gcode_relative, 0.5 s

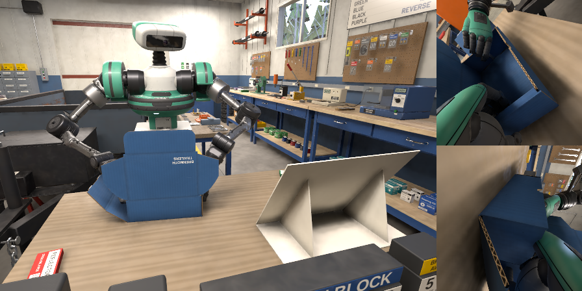R 511 -119 839, 85 3 -53, 2 100 8, 0, tips 19 37 107, 20 51 108, 7 45 62, -11 43 56, -22 42 51. L 504 102 827, 10 6 -99, 5 100 6, 29, tips 15 -25 124, 21 -69 125, 4 -69 125, -12 -68 121, -28 -72 109. Base. Camera 1259 -1 1252, -93 22 -29, 23 97 0

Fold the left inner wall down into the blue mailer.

T1 G91 G1 X0.0 Y0.0 Z0.0 A0.0 B0.0 C0.0 S0.2
T2 G91 G1 X-0.6 Y0.4 Z0.7 A-1.6 B0.2 C0.1 S26.1
T2 M100 (thumb) 0.9 -2.0 0.1
T2 M100 (index) 0.0 2.2 0.2
T2 M100 (middle) 0.0 -1.4 0.2
T2 M100 (ring) 0.0 5.7 0.3
T2 M100 (little) 0.6 6.5 0.0
